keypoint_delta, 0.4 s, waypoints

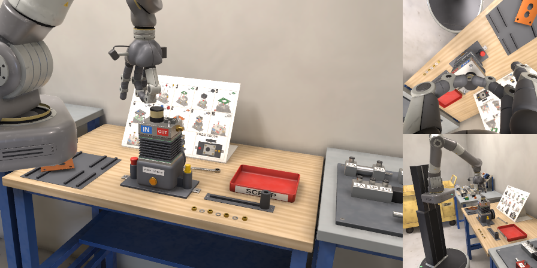R -150 298 1136, 1 100 1, -51 0 86, 8, tips 0 -17 157, 30 98 175, 0 14 160, -30 98 175. Base. Camera 1354, 1 33 95, 100 -4 0

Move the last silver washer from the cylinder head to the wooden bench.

R545479476486500501509500493t500503499i500497501m500495498r500498501 B500500500
